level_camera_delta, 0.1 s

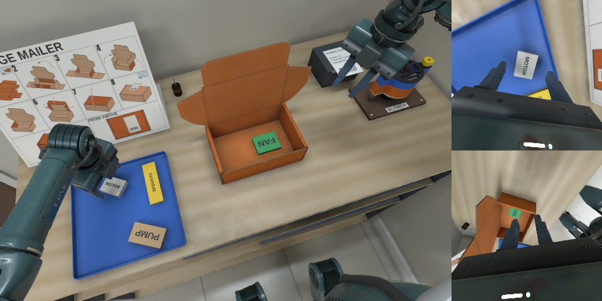R 240 451 390, -24 97 -7, 72 13 -68, 30. L -332 619 251, -13 99 3, 30 1 95, 77. Base. Camera 678, -4 88 47, 100 5 0

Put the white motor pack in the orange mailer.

R500500500 L500520499500500500497 B500500500
